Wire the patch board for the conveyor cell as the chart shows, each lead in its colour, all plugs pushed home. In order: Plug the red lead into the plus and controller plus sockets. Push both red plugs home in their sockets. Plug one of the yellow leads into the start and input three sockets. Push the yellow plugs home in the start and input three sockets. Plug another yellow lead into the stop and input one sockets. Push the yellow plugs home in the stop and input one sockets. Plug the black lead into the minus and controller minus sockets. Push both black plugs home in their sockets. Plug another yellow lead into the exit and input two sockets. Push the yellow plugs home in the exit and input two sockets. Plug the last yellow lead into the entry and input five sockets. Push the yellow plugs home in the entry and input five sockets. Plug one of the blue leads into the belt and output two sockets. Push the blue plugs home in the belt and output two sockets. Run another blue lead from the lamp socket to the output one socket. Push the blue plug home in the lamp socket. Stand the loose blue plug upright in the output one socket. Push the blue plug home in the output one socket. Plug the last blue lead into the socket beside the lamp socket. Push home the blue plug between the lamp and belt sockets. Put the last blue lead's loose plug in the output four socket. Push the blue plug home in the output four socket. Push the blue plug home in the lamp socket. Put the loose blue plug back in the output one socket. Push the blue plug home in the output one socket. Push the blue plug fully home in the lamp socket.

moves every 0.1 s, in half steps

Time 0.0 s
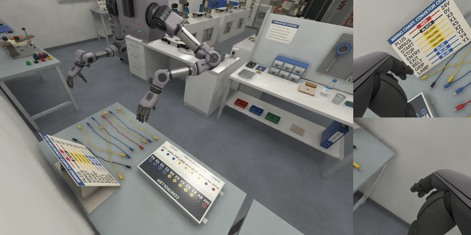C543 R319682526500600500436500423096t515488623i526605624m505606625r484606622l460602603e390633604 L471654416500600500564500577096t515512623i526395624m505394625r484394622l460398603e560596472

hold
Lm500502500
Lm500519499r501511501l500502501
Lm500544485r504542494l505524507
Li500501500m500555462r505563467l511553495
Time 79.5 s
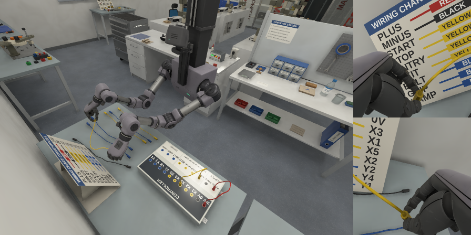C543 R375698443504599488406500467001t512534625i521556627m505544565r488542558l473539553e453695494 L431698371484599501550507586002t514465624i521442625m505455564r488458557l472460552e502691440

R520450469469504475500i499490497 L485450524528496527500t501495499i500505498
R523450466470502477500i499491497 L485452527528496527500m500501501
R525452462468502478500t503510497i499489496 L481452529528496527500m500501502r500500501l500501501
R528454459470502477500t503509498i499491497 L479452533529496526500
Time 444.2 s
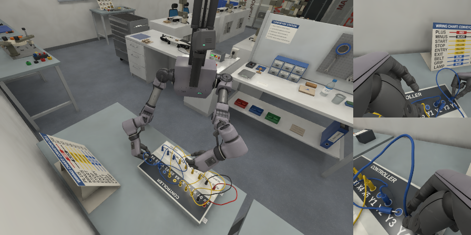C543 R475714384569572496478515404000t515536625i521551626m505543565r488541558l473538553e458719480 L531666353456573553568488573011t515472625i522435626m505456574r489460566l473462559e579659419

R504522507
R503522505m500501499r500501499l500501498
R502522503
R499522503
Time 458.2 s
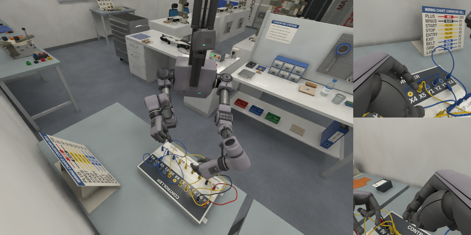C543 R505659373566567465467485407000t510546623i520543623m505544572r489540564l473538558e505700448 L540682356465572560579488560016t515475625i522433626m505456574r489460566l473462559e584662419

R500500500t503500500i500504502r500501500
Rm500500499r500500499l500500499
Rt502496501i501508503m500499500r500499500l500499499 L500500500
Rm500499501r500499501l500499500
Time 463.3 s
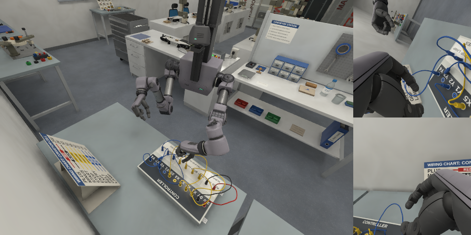C543 R468659417548567443434485427011t515528624i522565626m505543574r489540566l473537559e496701484 L517675361459589480568515428011t515472625i522435626m505456574r489460566l473462559e575662421

B484508455
B490505472
B496502488
hold
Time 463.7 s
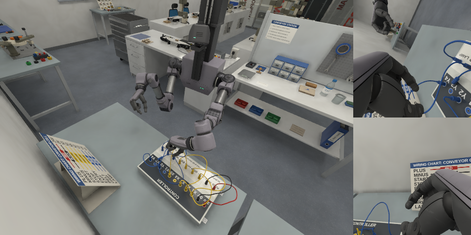C543 R463659426544567440429485431011t515528624i522565626m505543574r489540566l473537559e496701493 L508675366458589483563515424011t515472625i522435626m505456574r489460566l473462559e569662423

hold
hold
hold
hold
R502510496502498499500 L501514502
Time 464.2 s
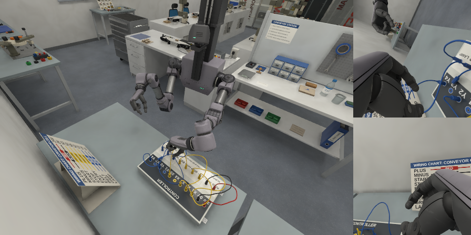C543 R463659425544567440429485431011t515528624i522565626m505543574r489540566l473537559e496700493 L508675366458589483563515424011t515472625i522435626m505456574r489460566l473462559e569663423

R504520492503494498500 L502530503502502499500
R505530489506490498500 L502546506501502497500
R506536487508490497500 L503552508501502497500
R506538487507490496500 L503558508501504497500
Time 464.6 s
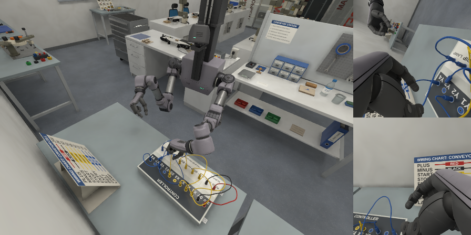C543 R464663424547568444432488428011t515528624i522565626m505543574r489540566l473537559e495702494 L509681367459589483563515423011t515472625i522435626m505456574r489460566l473462559e569668424

R507540486507488496500 L503558508502504496500
R506540487508488497500 L500560507502504496500
R504538488508488497500 L500560507502504496500
R505536489508490497500 L498558508502504496500
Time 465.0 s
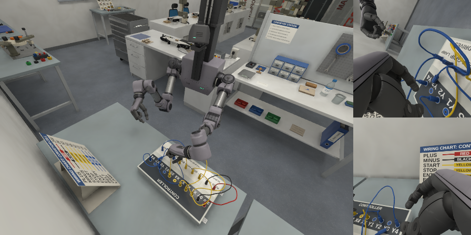C543 R466673421554570453439494421011t515528624i522565626m505543574r489540566l473537559e494704496 L509695369460591486561514422011t515472625i522435626m505456574r489460566l473462559e569673426

R506538491507490496500 L495558511501504494500
R508542490507488496500 L489554517502506496500
R505544489508488497500 L481546522501508497500
R504542488508488497500 L472536531501510497500
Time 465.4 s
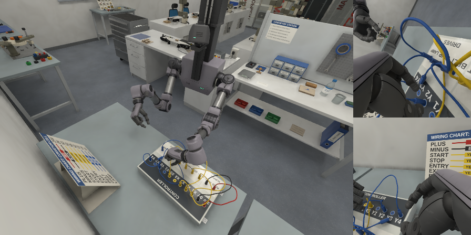C543 R467680419559570460445499417011t515528624i522565626m505543574r489540566l473537559e492706498 L508705371462592488558514420011t515472625i522435626m505456574r489460566l473462559e567677428

R503538491508488497500 L464522536500510500500
R504536492506488498500 L461514538500508500500
R504536492505490497500 L459512539
R504538492507490496500 L456512539500502500500
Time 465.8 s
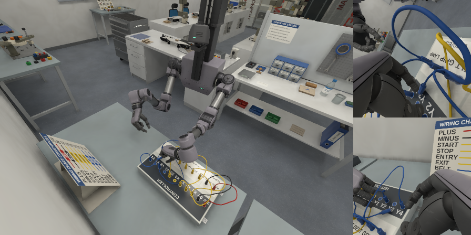C543 R468689417564571470453505412011t515528624i522565626m505543574r489540566l473537559e491707500 L499710380462592491553513416011t515472625i522435626m505456574r489460566l473462559e562680432

R504538495508490497500 L458512535
R502534496506490498500 L471520524
R502530496505492497500 L483526514
R502520496503494498500 L494526506
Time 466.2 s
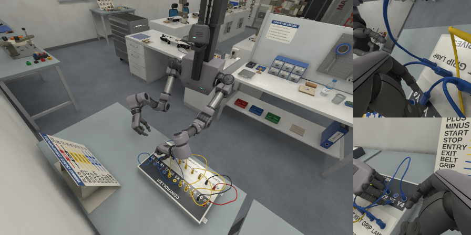C543 R469696417567571478459510409011t515528624i522565626m505543574r489540566l473537559e489707501 L493714385462592491553513416011t515472625i522435626m505456574r489460566l473462559e559683436

R502514496 L498522504
R501508497503498501500 L498516501
R500506500 L500512500
hold
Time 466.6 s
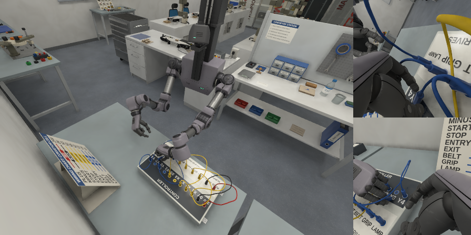C543 R469698416568571480461512409011t515528624i522565626m505543574r489540566l473537559e489707500 L493718386462592491553513416011t515472625i522435626m505456574r489460566l473462559e559684437

hold
L500500500
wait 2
L498502501
L498504501
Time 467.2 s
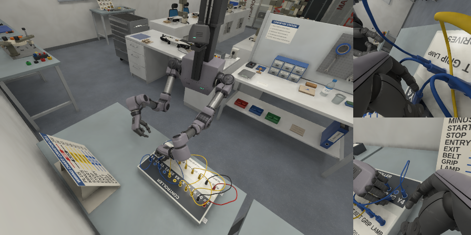C543 R469698416568571480461512409011t515528624i522565626m505543574r489540566l473537559e489707500 L493718386462592491553513416011t515472625i522435626m505456574r489460566l473462559e559684437

L498504501
hold
hold
Lt500496500i500504500
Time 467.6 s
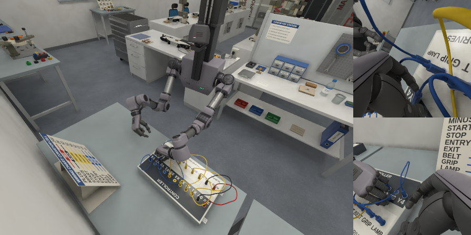C543 R469698416568571480461512409011t515528624i522565626m505543574r489540566l473537559e489707500 L492719386462592491553513416011t515472625i522435626m505456574r489460566l473462559e559684437

Lt500495500i500505500
Lt500495500i500506500
Lt500495500i499506500
Lt500495500i500506500
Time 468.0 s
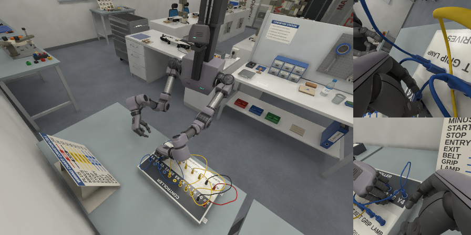C543 R469698416568571480461512409011t515528624i522565626m505543574r489540566l473537559e489707500 L492719386462592491553513416003t515467625i521441626m505456574r489460566l473462559e559684437

Lt500497499i500504499
Lt501493498i500507497m500501498r500500498l500500499
Lt501492498i499508497m500500497r500500497l500500498
Lm500500497l500500497
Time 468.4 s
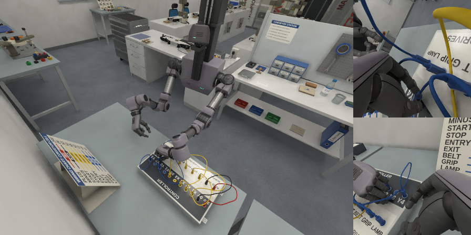C543 R469698416568571480461512409011t515528624i522565626m505543574r489540566l473537559e489707500 L492719386462592491553513416002t514466625i521443626m505456573r489460565l473462558e559684437

Lm500500497r500500497
hold
Lm500500497r500499498l500499499
hold
hold
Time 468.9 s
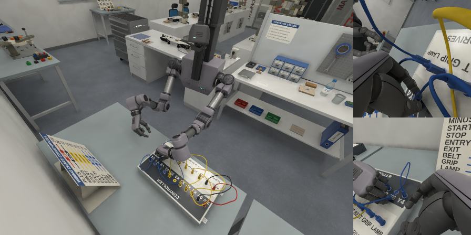C543 R469698416568571480461512409011t515528624i522565626m505543574r489540566l473537559e489707500 L492719386462592491553513416001t514466625i521442626m505456568r488459561l473462555e559684437

hold
hold
L502500499
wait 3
L500492500t501491497i499510497r500500499l500500499
